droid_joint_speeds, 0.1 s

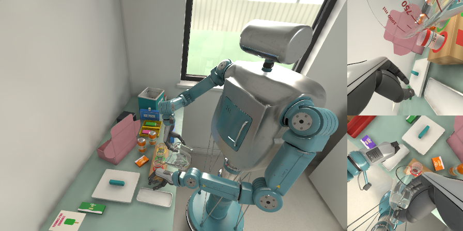R joints 37 27 -46 106 63 -99 79, 342 -65 218, -64 47 -61, 65 -9 -76, 42, tips 14 18 125, 21 75 125, 4 76 124. L joints 15 13 -40 84 -3 -22 -6, 511 45 102, 59 1 -80, -54 74 -39, 6, tips 15 -32 124, 16 -62 125, 6 -44 74. Torso joints 454. Base. Camera 568 497 837, -25 -78 -57, -96 28 4

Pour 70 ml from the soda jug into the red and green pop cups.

[0.07, -0.02, 0.02, -0.09, 0.09, -0.06, -0.07, 0.72, 0.000, 0.000, 0.000, 0.000, 0.000, 0.000, 0.000, 0.000, 0.000, -0.01, 0.00, 0.00, 0.02, -0.01, -0.01, 0.00, 0.93, 0.000, 0.000, 0.000, 0.000, 0.000, 0.000, 0.000, 0.000, 0.000, 0.000, 0.000, 0.000, 0.00]
